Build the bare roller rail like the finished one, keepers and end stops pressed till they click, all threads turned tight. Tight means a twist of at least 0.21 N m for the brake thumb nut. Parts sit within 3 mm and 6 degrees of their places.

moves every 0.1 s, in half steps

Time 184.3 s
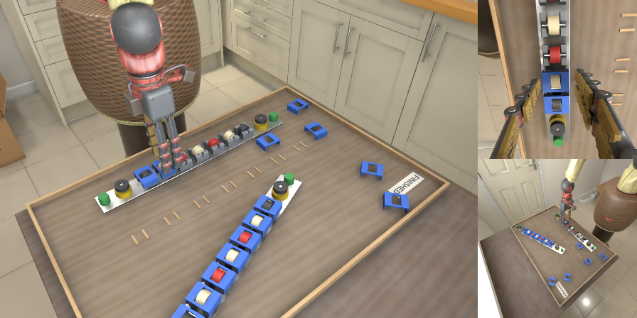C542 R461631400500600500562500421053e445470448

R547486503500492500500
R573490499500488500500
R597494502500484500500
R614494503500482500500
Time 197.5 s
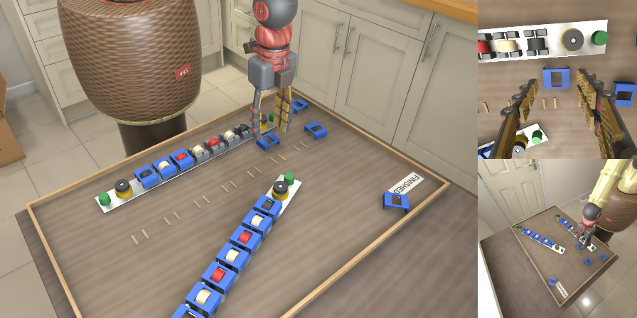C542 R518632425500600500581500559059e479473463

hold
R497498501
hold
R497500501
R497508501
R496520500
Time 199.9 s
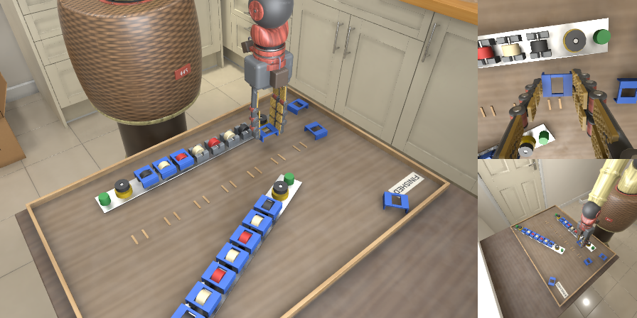C542 R515631424500600500586500551044e478473463

R443478484500562500500
R423486477502582501500
R405492472502598501500
R394494472499606502500
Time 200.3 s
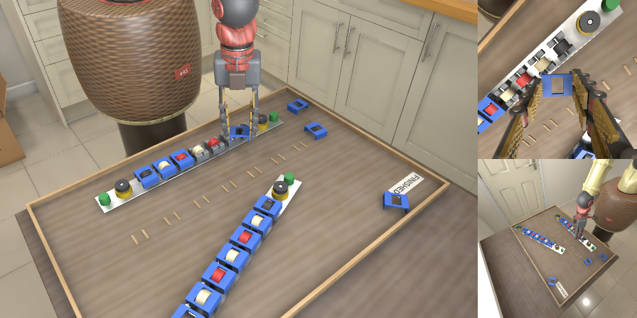C542 R497629419501600500599499489044e468469461

R397496473499602502500
R410500475499594502500
R432502481499578502500
R450504489499558502500
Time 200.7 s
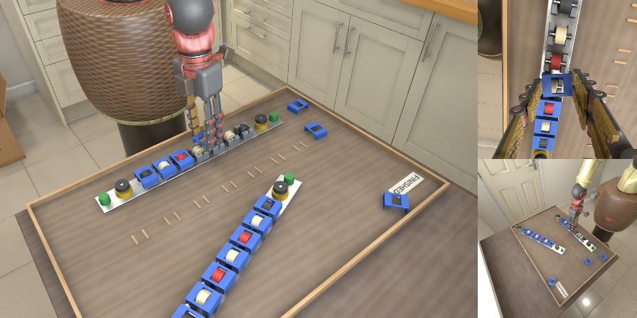C542 R480629414501600500572499431044e458467457

R468502494499536502500
R482500496499520502500
R494498499499508502500
hold
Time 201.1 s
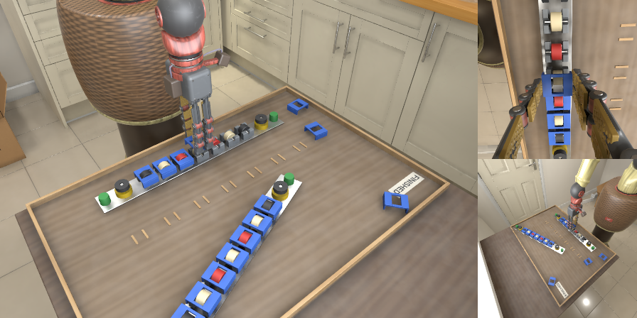C542 R476630413500600500562500421044e455467455

R501496503500500500500
R498496504
hold
hold
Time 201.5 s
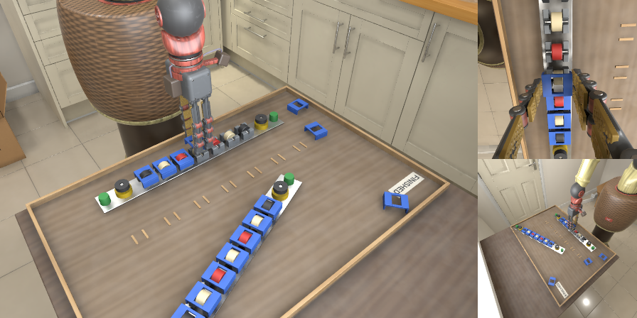C542 R476630413500600500562500421044e455467455

hold
R501498503
R503498504
hold
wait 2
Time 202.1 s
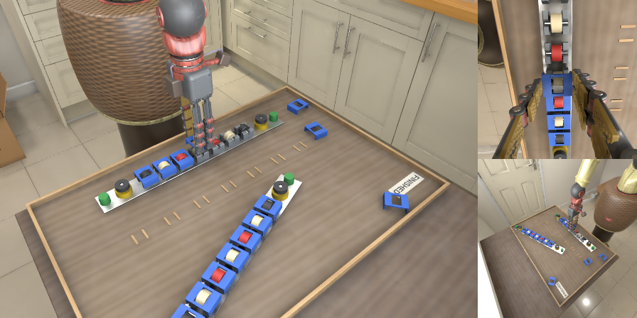C542 R477630413500600500562500421044e456467455

R499500502
R499506502
R499516502
R499522502
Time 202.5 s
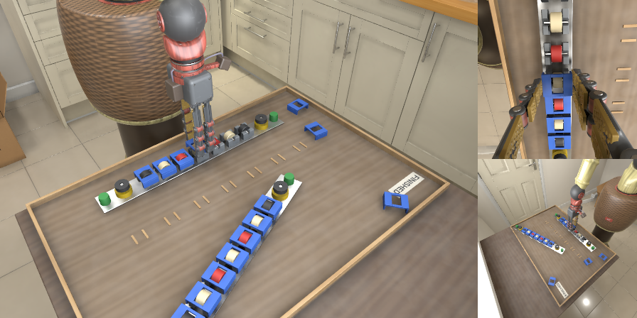C542 R477633413500600500562500421044e456469454

R499520502
R498512504
R498508504
R499508502
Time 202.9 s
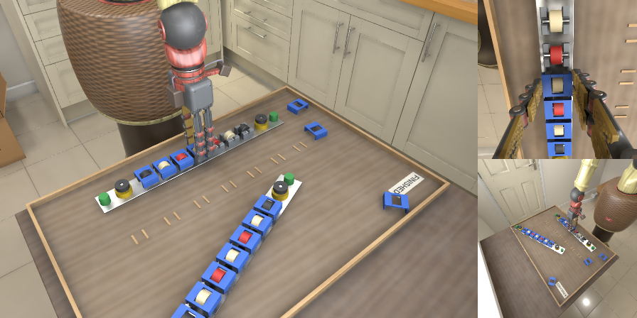C542 R477636413500600500562500421044e457472452

R499514502
R499518502
R499522502
R498526504
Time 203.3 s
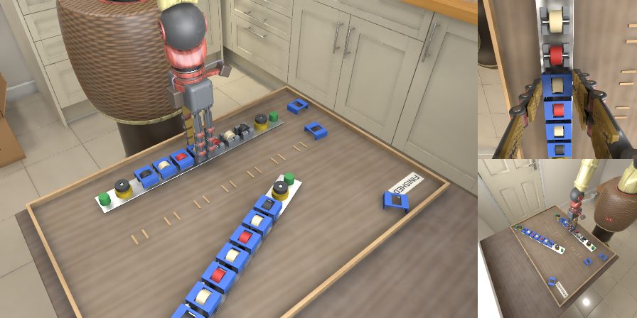C542 R477636413500600500562500421044e457472451

hold
hold
R498516504
R498506504
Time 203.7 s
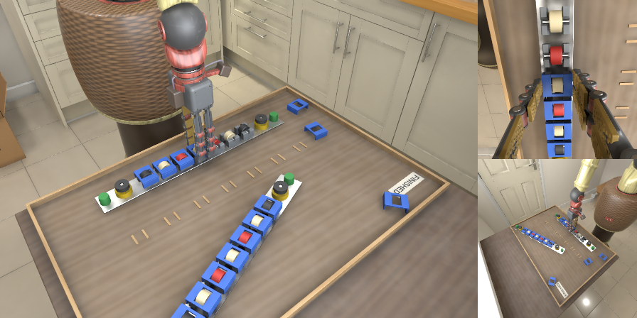C542 R477636413500600500562500422044e457473451

R498498504
R498492504
R498490504
hold
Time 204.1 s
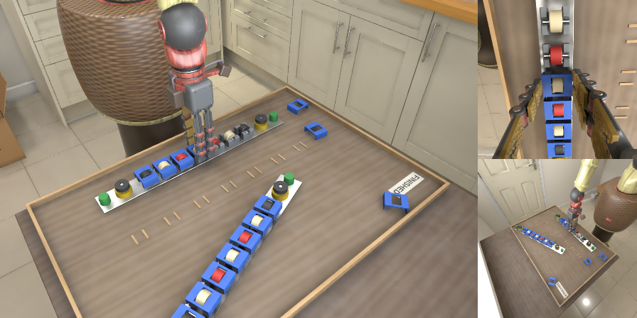C542 R477636413500600500562500422044e457472452

hold
R499490502500502500510
R499490502500502500509
hold
hold
